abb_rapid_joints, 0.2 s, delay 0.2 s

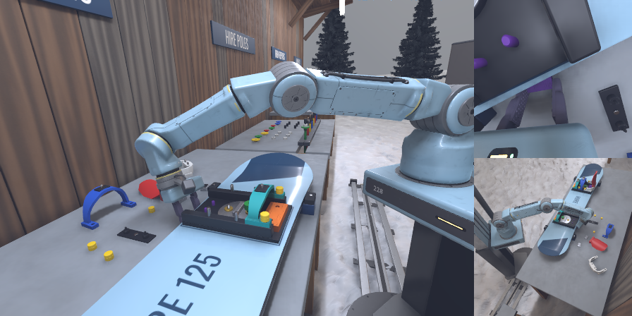R joints 6 74 -21 43 3 97 1, 715 -104 18, -18 26 -95, 81 58 0, 39. Torso joints 567. Base. Camera 715 425 325, -25 -92 -30, -96 28 -7
MoveAbsJ [5.7,74.2,-20.9,43.5,2.8,97.0,0.7], vmax, fine, tool0;
g_MoveTo 38.5;
Set_torso [567.4];
Set_base [0.0,0.0,0.0];

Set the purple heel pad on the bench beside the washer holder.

MoveAbsJ [5.4,76.9,-22.5,37.6,9.3,96.9,18.0], vmax, fine, tool0;
g_MoveTo 28.8;
